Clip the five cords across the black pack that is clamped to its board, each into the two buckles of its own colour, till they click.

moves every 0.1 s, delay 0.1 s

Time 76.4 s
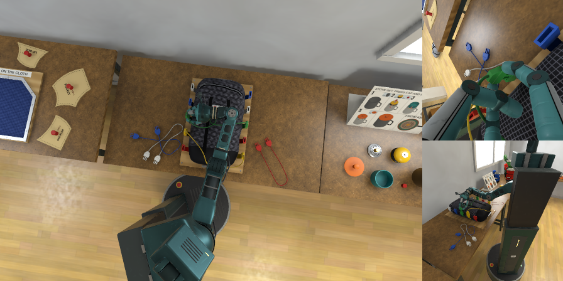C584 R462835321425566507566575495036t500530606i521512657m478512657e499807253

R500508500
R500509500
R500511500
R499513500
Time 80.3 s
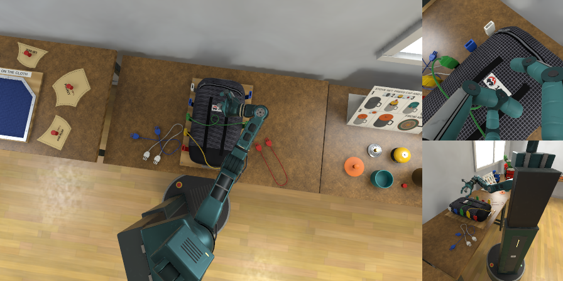C584 R508818335453571553588536530053t500530606i532519653m468519653e518794254

R554503504533494470500
R552508498531492468500
R551512492529489466500
R549516484524486464500
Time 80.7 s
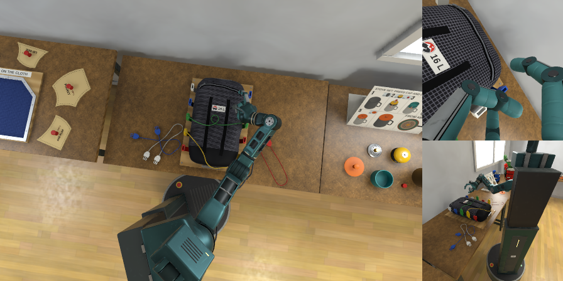C584 R535821335476553582583467546053t500529607i532519653m468519653e523800246

R547521476519484463500
R542526469514482464500
R537530463509480466500
R531532458503479469500
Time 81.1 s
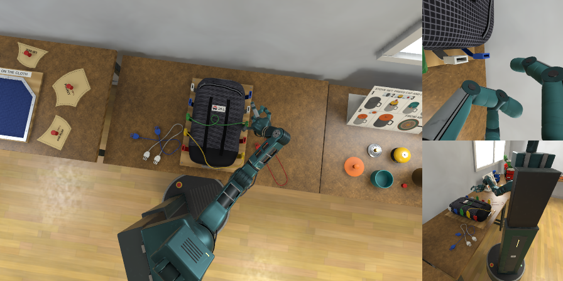C584 R551831323479547586545427551053t500530606i532519653m468519653e527807237

R526533455499479472500
R519533452496478475500
R514533450494478478500
R509532449492478482500
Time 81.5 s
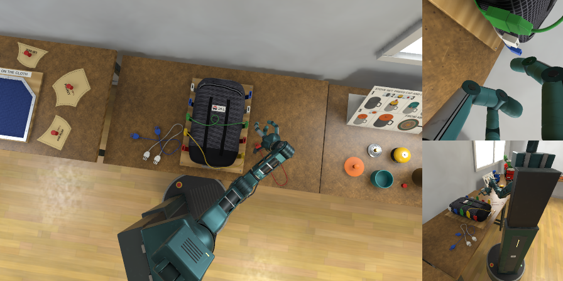C584 R561846302473560575497421561053t500529607i532519653m468519653e527814228

R506530451491479484500
R503527458491482487500
R501525466492485491500
R500523478494490495500
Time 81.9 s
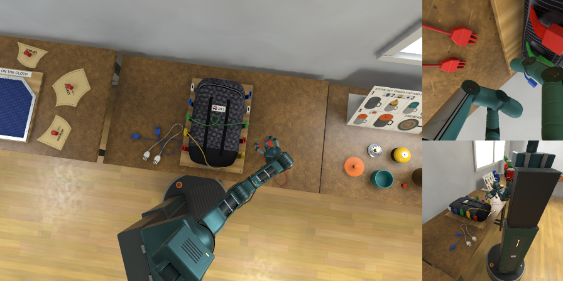C584 R562859282467574559465433565053t500530606i532519653m468519653e524819221

R500520488496495497500
R500511495
hold
R500500500
